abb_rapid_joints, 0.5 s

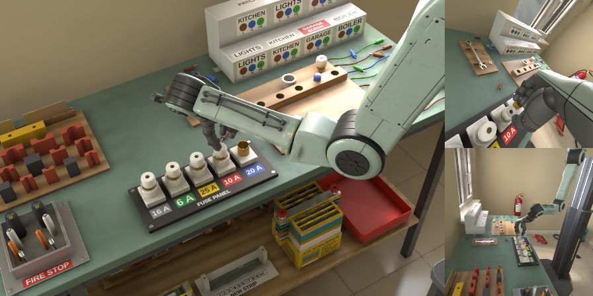R joints -36 11 87 -37 -102 93, 521 170 112, 0 0 -100, 45 -89 0, 31, tips 14 31 148, 32 79 150, 8 83 150, -13 52 68. Torso joints 832. Base. Camera -283 536 975, 64 -29 -71, -47 -88 -6
MoveAbsJ [-36.3,10.8,86.8,-37.2,-101.7,93.0], vmax, fine, tool0;
g_MoveTo 30.9;
Set_thumb [13.6,30.9,148.1];
Set_index [31.7,79.0,149.8];
Set_middle [8.0,82.8,150.3];
Set_ring [-13.5,52.1,68.0];
Set_torso [832.1];
Set_base [0.0,0.0,0.0];

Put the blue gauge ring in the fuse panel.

MoveAbsJ [-23.7,-0.2,106.3,-35.2,-92.9,66.7], vmax, fine, tool0;
g_MoveTo 34.9;
Set_thumb [18.8,28.6,148.6];
Set_index [30.4,82.6,149.9];
Set_middle [8.0,83.7,149.4];
Set_ring [-13.4,49.2,78.0];
